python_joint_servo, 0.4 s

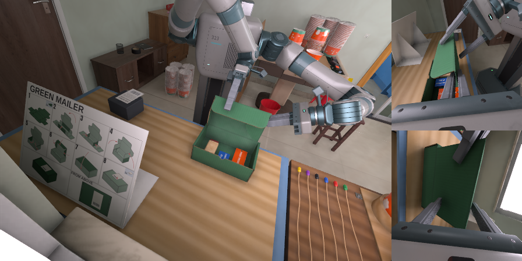R joints 128 -11 -113 130 -105 87 63, 484 48 189, 76 -16 -63, 62 -14 77, 90. L joints 64 58 -58 108 -50 72 -60, 508 168 182, -20 -83 -53, -97 23 1, 8. Torso joints 606. Base. Camera 1070 -40 585, -74 -3 -67, -15 98 13
right.servo_j([2.239, -0.197, -1.978, 2.269, -1.831, 1.527, 1.096])
right.gripper.move(0.090)
left.servo_j([1.120, 1.019, -1.010, 1.892, -0.876, 1.251, -1.055])
left.gripper.move(0.008)
torso.move(0.606)
base.move(0.000, 0.000, 0.000)

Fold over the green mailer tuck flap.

right.servo_j([2.235, -0.192, -1.976, 2.269, -1.827, 1.521, 1.092])
right.gripper.move(0.079)
left.servo_j([1.123, 1.015, -1.010, 1.892, -0.878, 1.257, -1.060])
left.gripper.move(0.050)
